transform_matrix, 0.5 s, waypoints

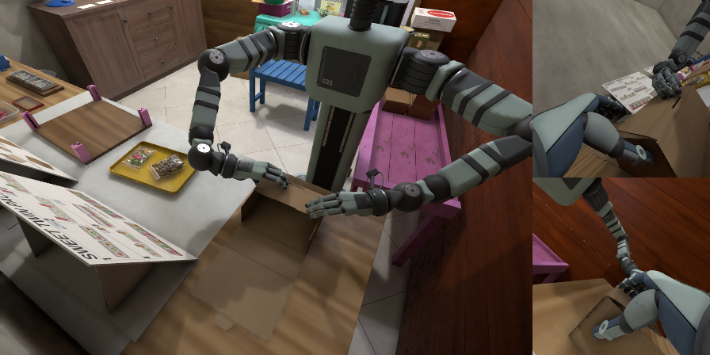R 493 -25 866, -32 51 -80, -20 79 58, 74, tips 15 -5 105, 17 81 106, 3 82 105, -11 82 102. L 524 122 887, 28 -69 -67, -65 38 -66, 78, tips 17 9 103, 17 -82 105, 3 -82 105, -10 -83 102. Base. Camera 911 186 1380, -60 -33 -73, -51 86 3
right matrix: -0.925 -0.199 -0.323 0.493 -0.346 0.790 0.506 -0.025 0.154 0.580 -0.800 0.866; gripper: 0.074; thumb: 0.015 -0.005 0.105; index: 0.017 0.081 0.106; middle: 0.003 0.082 0.105; ring: -0.011 0.082 0.102
left matrix: -0.710 -0.647 0.277 0.524 -0.614 0.378 -0.693 0.122 0.344 -0.662 -0.666 0.887; gripper: 0.078; thumb: 0.017 0.009 0.103; index: 0.017 -0.082 0.105; middle: 0.003 -0.082 0.105; ring: -0.010 -0.083 0.102
base: 0.000 0.000 0.000

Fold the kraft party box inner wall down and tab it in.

right matrix: -0.924 -0.199 -0.326 0.492 -0.350 0.782 0.515 -0.019 0.152 0.590 -0.793 0.865; gripper: 0.058; thumb: 0.007 0.021 0.105; middle: 0.004 0.081 0.105; ring: -0.012 0.079 0.103
left matrix: -0.857 -0.508 0.084 0.520 -0.448 0.654 -0.610 0.102 0.255 -0.560 -0.788 0.885; gripper: 0.065; thumb: 0.027 -0.008 0.105; index: 0.017 -0.081 0.105; ring: -0.010 -0.082 0.102
